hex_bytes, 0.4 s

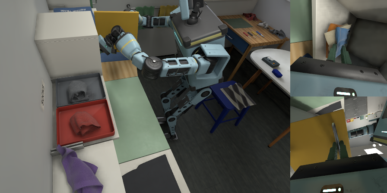R -39 622 1084, 24 18 -95, 97 0 25, 10. L -259 649 872, -76 58 -29, -55 -81 -19, 16. Base. Camera 1012, 7 75 66, 100 -10 0

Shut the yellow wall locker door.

800800800800800800FFF80E7EE7617E77DD804CC2800800800
